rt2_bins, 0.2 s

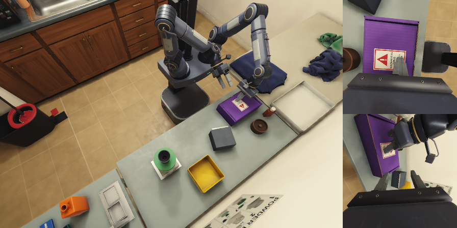R 439 -73 191, 86 -2 -50, 50 -1 86, 60. L 521 -14 88, 0 -35 -94, -100 1 -1, 0. Base. Camera 734 -656 956, -38 24 -89, 56 83 -1

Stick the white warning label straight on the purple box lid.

0 128 128 128 128 128 128 116 128 129 144 128 127 128 230 128 128 128
